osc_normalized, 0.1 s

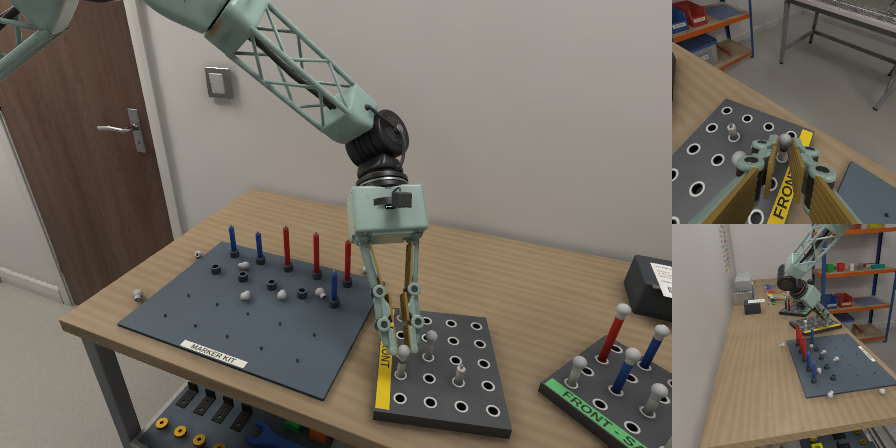R 896 -283 79, -16 -69 -70, -98 22 0, 16. Base. Camera 639 -701 547, 30 82 -48, 94 -33 1

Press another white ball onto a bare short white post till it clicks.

[0.001, 0.002, -0.013, 0.000, 0.000, 0.000, 0.99, 0.000, 0.000, 0.000]
